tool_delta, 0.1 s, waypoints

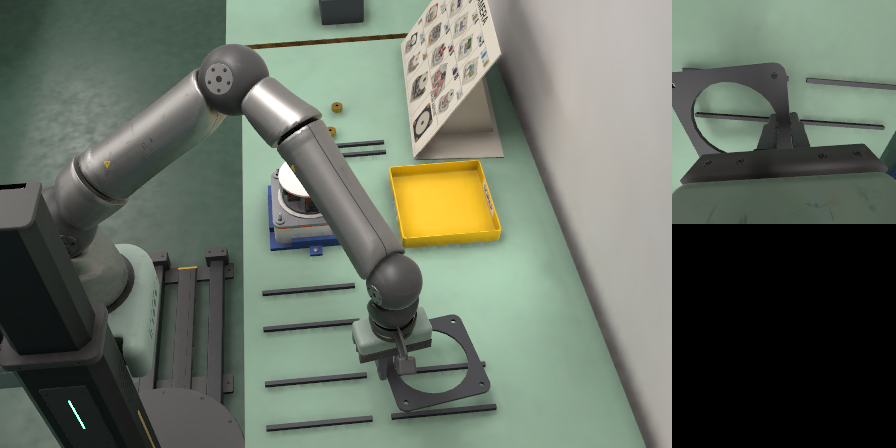R 57 1047 645, 0 100 0, -97 0 -25, 17. Base. Camera 1912, -2 74 68, 100 3 0

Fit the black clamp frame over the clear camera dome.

R500488476500499500499 B500500500
